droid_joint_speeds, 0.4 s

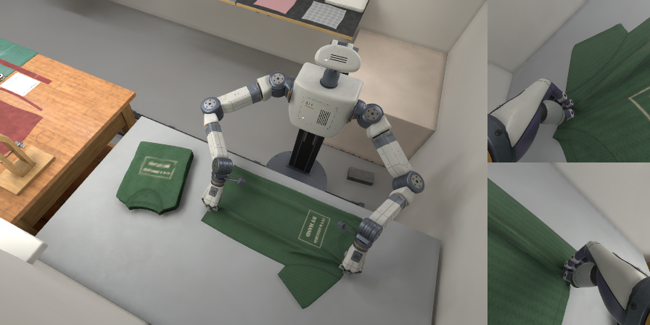R joints 72 47 -76 88 52 -62 45, 668 -258 17, 1 0 -100, 100 0 1, 0, tips 15 40 125, 21 53 126, 3 50 126, -12 47 121, -28 49 109. L joints 59 51 -55 83 54 -63 28, 672 345 16, 1 -1 -100, -100 0 -1, 0, tips 14 -40 125, 21 -52 126, 3 -50 125, -13 -47 121, -28 -49 110. Torso joints 583. Base. Camera 1159 61 1299, -50 -20 -84, -42 90 4

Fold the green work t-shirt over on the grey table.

[0.02, 0.02, 0.01, 0.04, 0.02, -0.04, -0.01, 1.00, 0.000, 0.000, 0.000, -0.002, -0.004, -0.002, 0.000, 0.000, 0.000, 0.000, 0.000, 0.000, 0.000, 0.000, 0.000, 0.01, 0.03, 0.01, 0.04, 0.02, -0.03, 0.00, 1.00, 0.000, 0.000, 0.000, 0.000, 0.000, 0.000, 0.000, 0.000, 0.000, 0.000, 0.000, 0.000, 0.000, 0.000, 0.000, 0.000, 0.000, 0.000, 0.000]
